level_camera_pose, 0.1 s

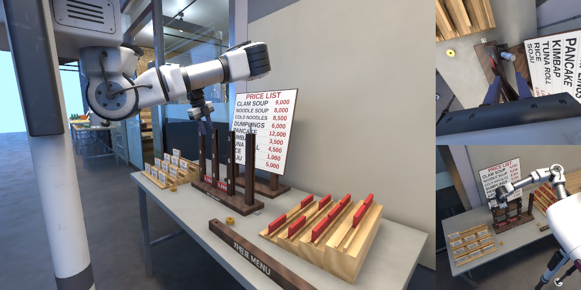R -49 106 944, 28 93 22, 74 -36 57, 31. Base. Camera 391, 0 18 98, 100 1 0
R488526486528593522574464557031 B500500500

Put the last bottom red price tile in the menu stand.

R489516486514598511579482558031
